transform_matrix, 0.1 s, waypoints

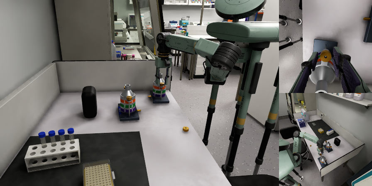R 537 -61 937, 0 0 -100, 100 -7 0, 36. Base. Camera 957 965 1312, -25 -89 -38, -97 26 1
matrix: 0.069 0.998 0.003 0.537 0.998 -0.069 0.002 -0.061 0.002 0.003 -1.000 0.937; gripper: 0.036
base: 0.000 0.000 0.000

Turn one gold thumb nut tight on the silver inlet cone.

matrix: 0.053 0.999 0.001 0.537 0.999 -0.053 0.000 -0.062 0.000 0.001 -1.000 0.937; gripper: 0.017
base: 0.001 0.001 0.001
